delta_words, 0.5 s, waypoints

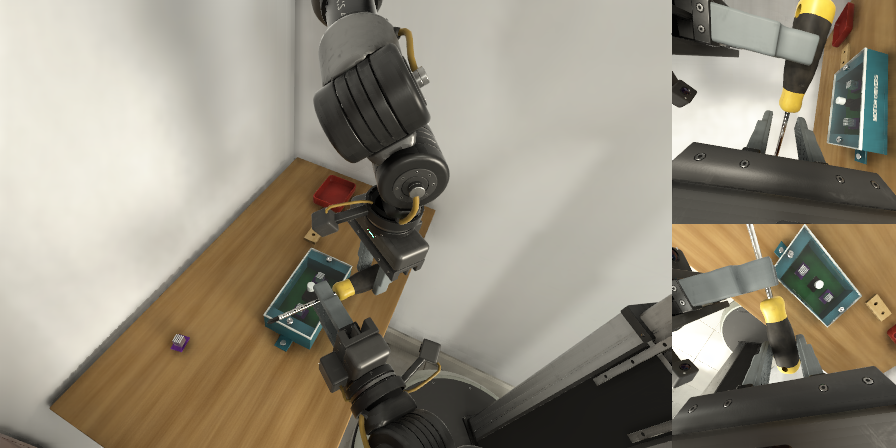R 95 425 296, 0 100 0, -48 0 88, 33. L 22 432 255, -48 0 88, 0 100 0, 32. Camera 1326, 7 73 68, 100 -10 0

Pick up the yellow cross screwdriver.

R right 0 tipaway 0 close 33 L left 1 ccw 1 close 32
